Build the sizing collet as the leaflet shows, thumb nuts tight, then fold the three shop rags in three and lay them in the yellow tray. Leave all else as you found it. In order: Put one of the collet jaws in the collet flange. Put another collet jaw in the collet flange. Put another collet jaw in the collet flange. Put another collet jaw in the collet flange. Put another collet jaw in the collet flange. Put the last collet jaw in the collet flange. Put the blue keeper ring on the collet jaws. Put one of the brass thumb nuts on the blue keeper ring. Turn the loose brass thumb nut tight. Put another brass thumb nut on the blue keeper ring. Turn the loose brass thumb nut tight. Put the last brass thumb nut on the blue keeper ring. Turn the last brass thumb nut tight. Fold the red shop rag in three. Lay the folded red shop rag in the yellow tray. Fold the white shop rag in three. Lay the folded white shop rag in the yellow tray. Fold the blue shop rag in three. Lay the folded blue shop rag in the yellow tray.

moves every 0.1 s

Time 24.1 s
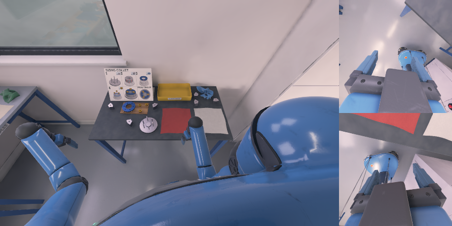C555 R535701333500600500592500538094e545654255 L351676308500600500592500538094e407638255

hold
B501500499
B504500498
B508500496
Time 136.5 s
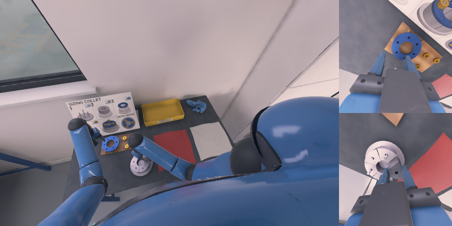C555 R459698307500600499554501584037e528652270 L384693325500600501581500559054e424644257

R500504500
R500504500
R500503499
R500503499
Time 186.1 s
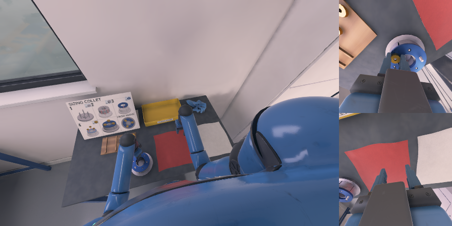C555 R521693347499600500597501524054e542654272 L448701308499600499573500431025e445654229

L500500500500539500500
L500500500500539500500
L500500500500539500500
L500500500500539500500
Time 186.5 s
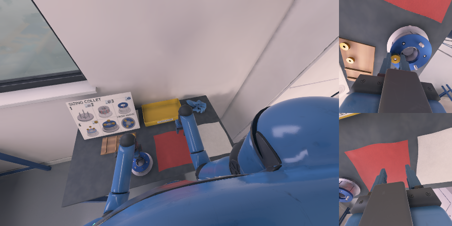C555 R521693347499600500597501524054e542654272 L448701308499600500521500402025e445654229

L500500500500539500500
L500500500500538500500
L500500500500538500500
L500500500500539500500
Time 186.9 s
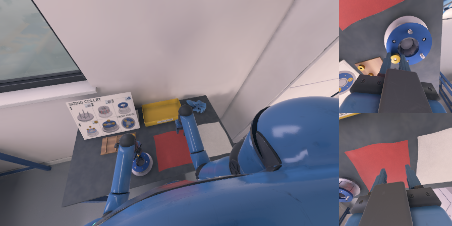C555 R521693347499600500597501524054e542654272 L448701308499600500470500405025e445654228

L500500500500539500500
L500500500500539500500
L500500500500538500500
L500500500500531500500
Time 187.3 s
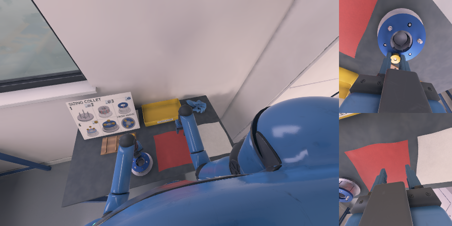C555 R521693347499600500597501524054e542654272 L448701308500600501421500438025e445654228

L500499500500516500500
hold
hold
L500500500500500500514
hold
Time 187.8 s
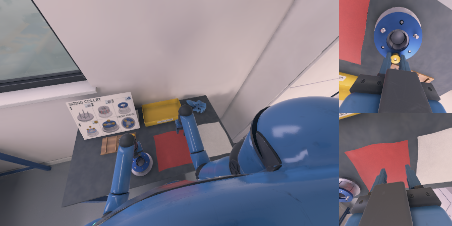C555 R521693347499600500597501524054e542654272 L448701308500600501410500457025e445654228

hold
hold
hold
hold
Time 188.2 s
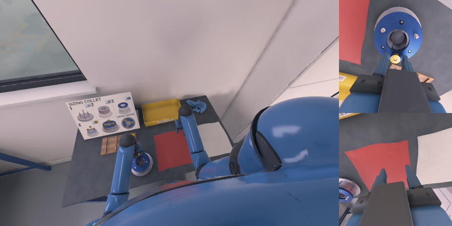C555 R521693347499600500597501524054e542654272 L448701308500600501410500457039e445654228

L500499500500490500500
L500499500500468500500
L500500499500453500500
L500500499500448500500
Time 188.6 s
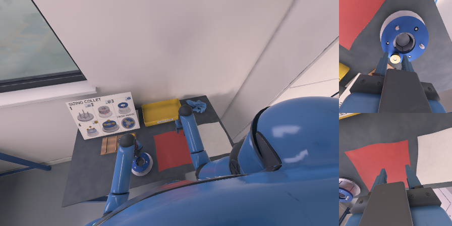C555 R521693347499600500597501524054e542654272 L448701308500600501436500423039e445654228

L500500500500447500500
L500500500500447500500
L500500500500447500500
L500500500500447501500
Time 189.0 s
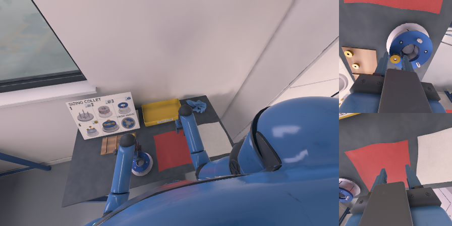C555 R521693347499600500597501524054e542654272 L448701308499600500512500401039e445654228

L500499500500448501500
L500499500500447500500
L500500500500447500500
L500500499500447500500
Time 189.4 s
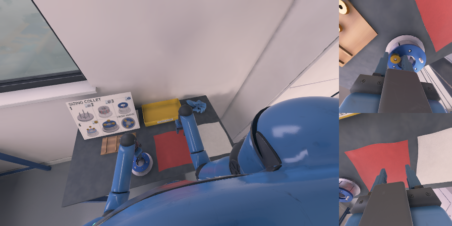C555 R521693347499600500597501524054e542654272 L448701308499600499586501449039e445654229

L500500499501447500500
L500500499501447500500
L500500500500448500500
L500499500500451500500
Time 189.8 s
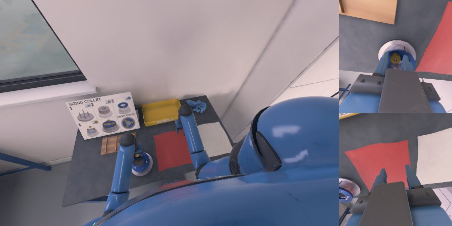C555 R521693347499600500597501524054e542654272 L448701308499600499596501527039e445654229

L500499500500470500500
L500500500500490500500
hold
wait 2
L500500500500500500496
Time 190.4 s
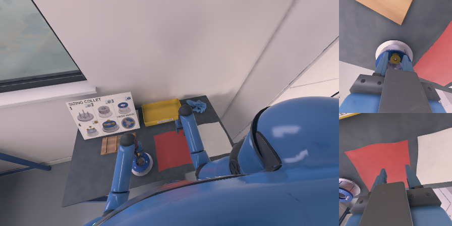C555 R521693347499600500597501524054e542654272 L448701308499600499590501544039e445654229

hold
hold
L500499500500500500496
hold
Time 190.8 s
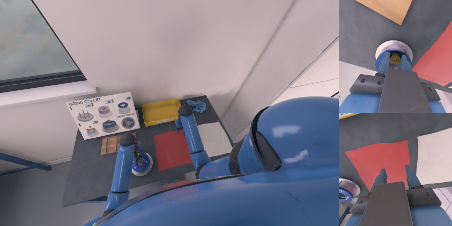C555 R521693347499600500597501524054e542654272 L448701308499600499590501544031e445654229

L500500499500500500496
hold
L500500500500500500496
hold
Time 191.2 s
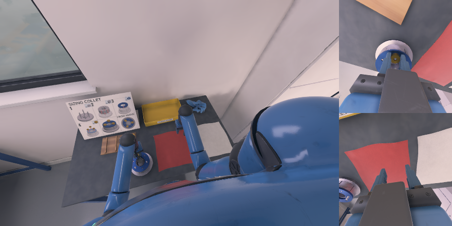C555 R521693347499600500597501524054e542654272 L448701308499600499590501544026e445654229

L500499500500500500496
hold
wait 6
L499499500500509500500
L499499500500525500500
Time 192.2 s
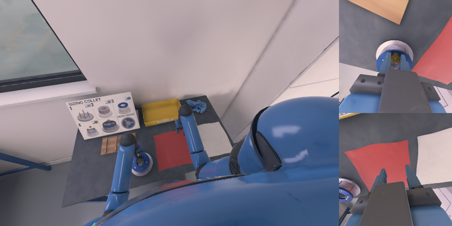C555 R521693347499600500597501524054e542654272 L448701308499600499594501533025e445654229

L499499500500536500500
L500499500500539500500
L500499500500538500500
L500499500500538500500
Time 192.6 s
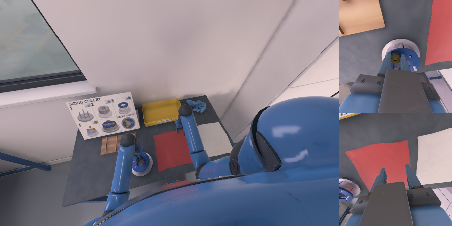C555 R521693347499600500597501524054e542654272 L448701308499600499597501476025e445654229

L500499500500539500500
L500499500500539500500
L500499500500539500500
L500499500500539500500
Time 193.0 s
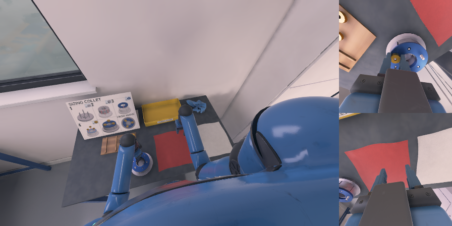C555 R521693347499600500597501524054e542654272 L448701308499600500566501425025e445654229

L500499500500538500500
L500499500499538500500
L500499500499539500500
L500500500500539500500
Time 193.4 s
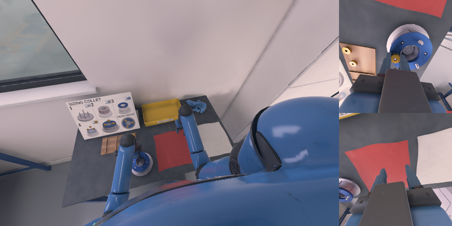C555 R521693347499600500597501524054e542654272 L448701308499600500512500401025e445654229

L500500500500538500500
L500500500500539500500
L500500500500539500500
L500500500500538500500
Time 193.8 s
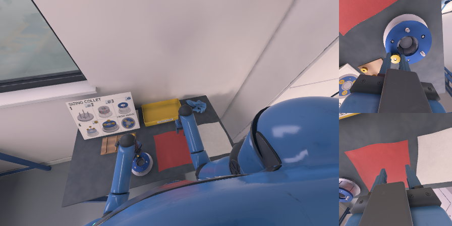C555 R521693347499600500597501524054e542654272 L448701308499600501454500411025e445654228

L500500500500538500500
L500500500500539500500
L500500500500539500500
L500500500500530500500
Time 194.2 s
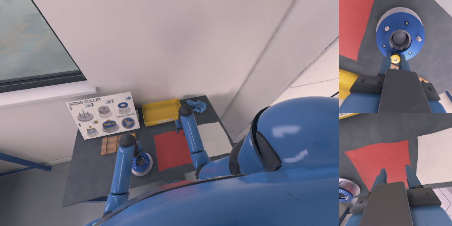C555 R521693347499600500597501524054e542654272 L448701308500600501413500451025e445654228

L500499500500514500500
hold
hold
L500500500500500500514
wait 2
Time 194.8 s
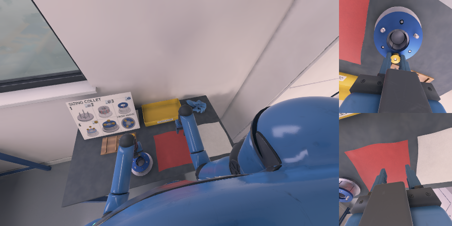C555 R521693347499600500597501524054e542654272 L448701308500600501410500457025e445654228

hold
hold
hold
hold
L500499499500488500500
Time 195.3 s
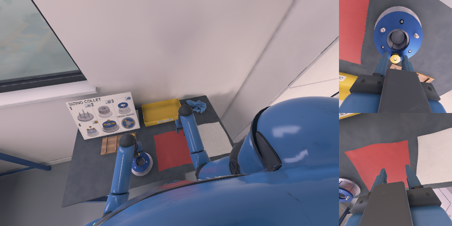C555 R521693347499600500597501524054e542654272 L448701308500600501410500457039e445654228

L500499499500466500500
L500500500500452500500
L500500500500448500500
L500500500500447500500
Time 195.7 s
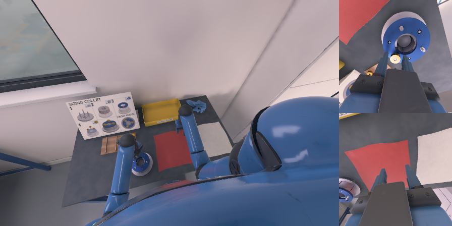C555 R521693347499600500597501524054e542654272 L448701308499600501454500411039e445654228

L500500500500447500500
L500500500500447500500
L500499500500447501500
L500499500500447501500
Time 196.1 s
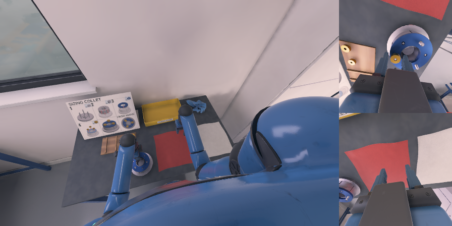C555 R521693347499600500597501524054e542654272 L448701308498600500534500406039e445654229

L500500500500447500500
L500500500500447500500
L500500499500448500500
L501500499501448500500
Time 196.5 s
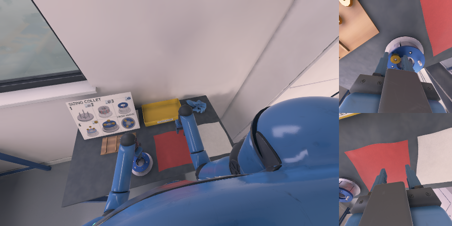C555 R521693347499600500597501524054e542654272 L448701308498600499591501460039e445654229

L501500499501447500500
L500499499500447500500
L500499500500452500500
L500500500500472500500
